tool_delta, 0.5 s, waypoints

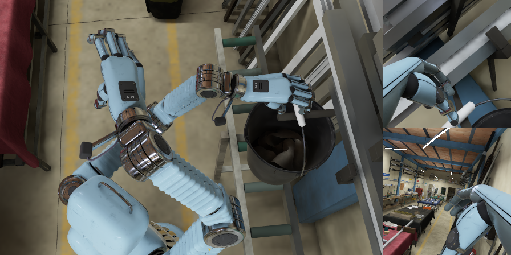R -206 655 392, -55 76 34, -3 -42 91, 108, tips 16 23 126, 25 155 127, 7 155 127, -11 156 122, -28 156 103. L 250 892 414, 40 91 -2, -91 41 5, 36, tips 16 -63 127, 25 -116 127, 7 -116 127, -11 -116 122, -27 -118 106. Camera 2686, -2 93 38, 100 2 0

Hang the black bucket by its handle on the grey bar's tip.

R501502502500500500500m500500500r500500500 L512601452518500500499t500500500i500500500m500499500r500500500l500500500
